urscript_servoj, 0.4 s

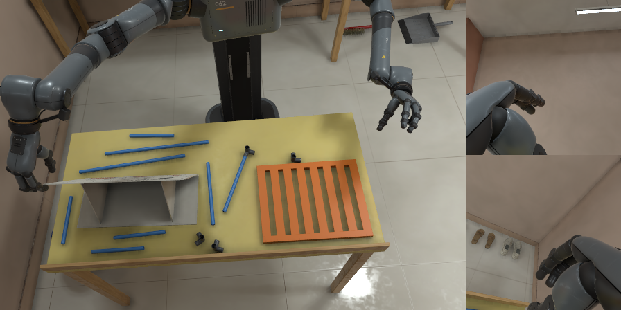R joints 84 66 -47 42 64 -79 17, 685 -575 1225, 1 0 -100, 89 -45 1, 31, tips 17 23 123, 26 71 125, 6 71 124, -13 40 67. L joints -9 73 -9 110 70 21 30, 605 376 1056, 74 -58 -34, -57 -26 -78, 96, tips 17 13 122, 29 -107 123, 6 -107 124, -13 -40 67. Torso joints 652. Base. Camera 1194 -136 2051, -51 2 -86, 15 99 -6
servoj([1.4595, 1.1581, -0.8220, 0.7319, 1.1224, -1.3787, 0.3033]) # right
rq_move(172) # right
set_thumb([0.017, 0.023, 0.123]) # right
set_index([0.026, 0.071, 0.125]) # right
set_middle([0.006, 0.071, 0.124]) # right
set_ring([-0.013, 0.040, 0.067]) # right
servoj([-0.1553, 1.2746, -0.1535, 1.9156, 1.2198, 0.3716, 0.5256]) # left
rq_move(0) # left
set_thumb([0.017, 0.013, 0.122]) # left
set_index([0.029, -0.107, 0.123]) # left
set_middle([0.006, -0.107, 0.124]) # left
set_ring([-0.013, -0.040, 0.067]) # left
set_torso([0.652])
set_base([0.000, 0.000, 0.0000])

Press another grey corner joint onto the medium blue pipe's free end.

servoj([1.4630, 1.1511, -0.8237, 0.7320, 1.1197, -1.3803, 0.3083]) # right
set_thumb([0.017, 0.024, 0.123]) # right
servoj([-0.1541, 1.2803, -0.1594, 1.9087, 1.2158, 0.3798, 0.5361]) # left
set_base([0.000, 0.000, -0.0758])
